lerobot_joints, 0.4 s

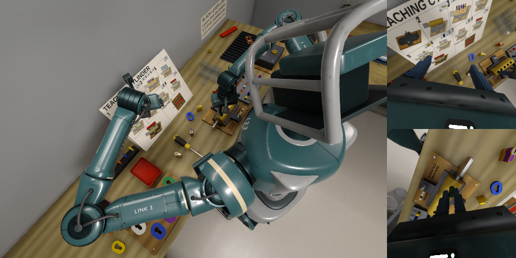R joints 103 25 -109 123 -88 73 -58, 326 -54 104, 1 1 -100, 43 90 1, 12. L joints 113 71 -91 125 -88 75 -149, 438 237 281, 47 -23 -85, -43 -90 0, 90. Torso joints 388. Base. Camera -1 299 823, 41 -23 -88, -59 -81 -7
{"right_j1.pos": 102.7, "right_j2.pos": 24.9, "right_j3.pos": -108.5, "right_j4.pos": 123.0, "right_j5.pos": -87.9, "right_j6.pos": 72.5, "right_j7.pos": -58.4, "right_grip.pos": 11, "left_j1.pos": 112.5, "left_j2.pos": 71.2, "left_j3.pos": -90.9, "left_j4.pos": 125.3, "left_j5.pos": -88.0, "left_j6.pos": 74.8, "left_j7.pos": -149.0, "left_grip.pos": 82, "t1.pos": 387.7, "forward.pos": 0.0, "left.pos": 0.0, "turn_left.pos": 0.0}

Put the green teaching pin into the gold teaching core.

{"right_j1.pos": 102.0, "right_j2.pos": 24.9, "right_j3.pos": -109.1, "right_j4.pos": 122.4, "right_j5.pos": -88.6, "right_j6.pos": 72.2, "right_j7.pos": -58.8, "right_grip.pos": 0, "left_j1.pos": 112.5, "left_j2.pos": 71.2, "left_j3.pos": -90.9, "left_j4.pos": 125.3, "left_j5.pos": -88.0, "left_j6.pos": 74.8, "left_j7.pos": -149.0, "left_grip.pos": 82, "t1.pos": 387.7, "forward.pos": 0.0, "left.pos": 0.0, "turn_left.pos": 0.0}
